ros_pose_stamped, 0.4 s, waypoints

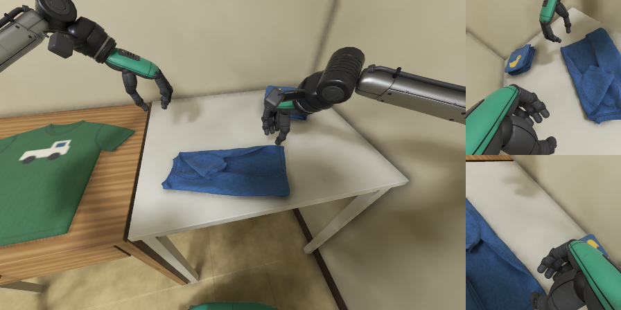R 544 -109 95, -1 0 -100, 92 39 -1, 30, tips 15 24 124, 21 70 126, 4 69 125, -13 70 122, -28 71 109. L 599 207 153, 0 -1 -100, -31 95 0, 30, tips 15 -25 124, 21 -70 125, 4 -69 125, -13 -70 121, -27 -72 109. Base. Head 0 34. Camera 185 0 408, 68 0 -74, 0 -100 0
right_pose: {position: {x: 0.5436, y: -0.1090, z: 0.0951}, orientation: {x: -0.553, y: -0.833, z: 0.003, w: 0.005}}
right_gripper: {position: 0.0297}
right_thumb: {thumb_x: 0.0148, thumb_y: 0.0244, thumb_z: 0.1244}
right_index: {index_x: 0.0207, index_y: 0.0695, index_z: 0.1256}
right_middle: {middle_x: 0.0038, middle_y: 0.0687, middle_z: 0.1248}
right_ring: {ring_x: -0.0127, ring_y: 0.0700, ring_z: 0.1220}
right_little: {little_x: -0.0279, little_y: 0.0714, little_z: 0.1094}
left_pose: {position: {x: 0.5985, y: 0.2071, z: 0.1535}, orientation: {x: 0.158, y: -0.987, z: 0.003, w: 0.002}}
left_gripper: {position: 0.0299}
left_thumb: {thumb_x: 0.0146, thumb_y: -0.0246, thumb_z: 0.1241}
left_index: {index_x: 0.0212, index_y: -0.0697, index_z: 0.1251}
left_middle: {middle_x: 0.0043, middle_y: -0.0693, middle_z: 0.1251}
left_ring: {ring_x: -0.0127, ring_y: -0.0697, ring_z: 0.1215}
left_little: {little_x: -0.0275, little_y: -0.0716, little_z: 0.1089}
base: {forward: 0.0000, left: 0.0000, turn_left: 0.000}
head: {pan: -0.001, tilt: 0.601}

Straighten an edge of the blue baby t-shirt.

right_pose: {position: {x: 0.5530, y: -0.1300, z: 0.0927}, orientation: {x: -0.585, y: -0.811, z: 0.000, w: 0.001}}
right_gripper: {position: 0.0299}
right_thumb: {thumb_x: 0.0148, thumb_y: 0.0248, thumb_z: 0.1242}
right_index: {index_x: 0.0207, index_y: 0.0689, index_z: 0.1255}
right_little: {little_x: -0.0280, little_y: 0.0711, little_z: 0.1097}
left_gripper: {position: 0.0301}
left_thumb: {thumb_x: 0.0150, thumb_y: -0.0249, thumb_z: 0.1237}
left_index: {index_x: 0.0211, index_y: -0.0697, index_z: 0.1251}
left_middle: {middle_x: 0.0043, middle_y: -0.0689, middle_z: 0.1247}
left_ring: {ring_x: -0.0127, ring_y: -0.0698, ring_z: 0.1214}
left_little: {little_x: -0.0274, little_y: -0.0718, little_z: 0.1089}
